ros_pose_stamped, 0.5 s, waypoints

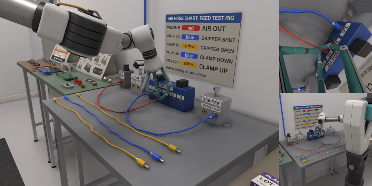R 724 -426 896, 37 -12 -92, 88 -28 38, 36, tips 0 -27 168, 6 -23 188, -10 -21 190. Base. Camera -113 -936 1227, 75 58 -31, 61 -79 -1
pose: {position: {x: 0.7243, y: -0.4255, z: 0.8962}, orientation: {x: 0.790, y: 0.580, z: 0.115, w: 0.158}}
gripper: {position: 0.0362}
thumb: {thumb_x: 0.0000, thumb_y: -0.0267, thumb_z: 0.1676}
index: {index_x: 0.0056, index_y: -0.0225, index_z: 0.1884}
middle: {middle_x: -0.0096, middle_y: -0.0215, middle_z: 0.1900}
base: {forward: 0.0000, left: 0.0000, turn_left: 0.000}

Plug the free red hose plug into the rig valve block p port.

pose: {position: {x: 0.7167, y: -0.4242, z: 0.8962}, orientation: {x: 0.790, y: 0.579, z: 0.121, w: 0.164}}
gripper: {position: 0.0244}
thumb: {thumb_x: 0.0000, thumb_y: -0.0270, thumb_z: 0.1674}
index: {index_x: -0.0141, index_y: -0.0034, index_z: 0.1867}
middle: {middle_x: 0.0139, middle_y: -0.0025, middle_z: 0.1873}
base: {forward: 0.0003, left: -0.0001, turn_left: 0.000}
